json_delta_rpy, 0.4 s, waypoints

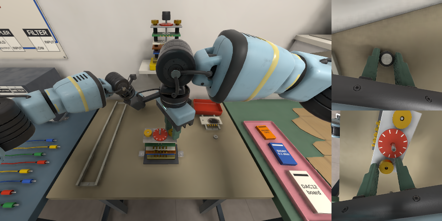R 444 -19 146, 0 -1 -100, 88 48 0, 31. L 721 138 22, 43 -25 -87, -49 -87 1, 26. Base. Head 0 43. Camera 217 0 441, 73 0 -68, 0 -100 0

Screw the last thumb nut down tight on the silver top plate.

{"right": {"position": {"x": 0.0, "y": 0.3, "z": -0.8}, "rotation": {"roll": -0.2, "pitch": 0.5, "yaw": 50.5}}, "left": {"position": {"x": 0.4, "y": 0.1, "z": -1.0}, "rotation": {"roll": 0.0, "pitch": 0.0, "yaw": 0.1}, "grip": 0.00}, "head": {"pan": 0.0, "tilt": -0.1}}
